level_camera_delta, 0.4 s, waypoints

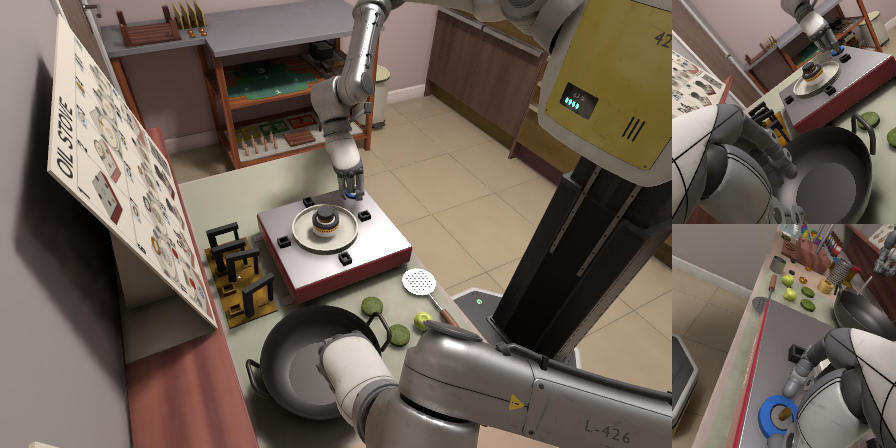R 53 630 768, 12 99 1, 19 -1 -98, 23, tips 15 23 122, 19 76 123, 7 48 67, -11 47 60. L 27 541 247, -9 98 18, 42 20 -88, 26, tips 15 -30 134, 25 -71 135, 7 -72 135, -11 -43 71. Base. Camera 699, 1 69 72, 100 -1 0

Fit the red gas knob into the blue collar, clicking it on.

R500478500500500501509t499494502i498508502m500498509r500498507 L500500500500499500501t500500500i500500500m500500500r500500500 B500500500
